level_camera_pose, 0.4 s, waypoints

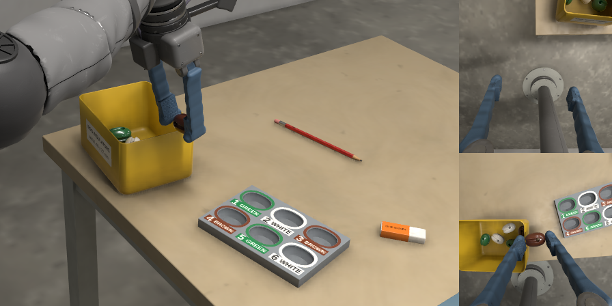R -31 534 912, 17 97 16, 66 1 -75, 38. L -341 487 989, 0 100 0, 46 0 -89, 124. Camera 1456, 4 54 84, 100 -7 0
R492633478517597516566501425038 L415622497500600500546500411124

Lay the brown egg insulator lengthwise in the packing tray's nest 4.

R509643461508599508574500433034
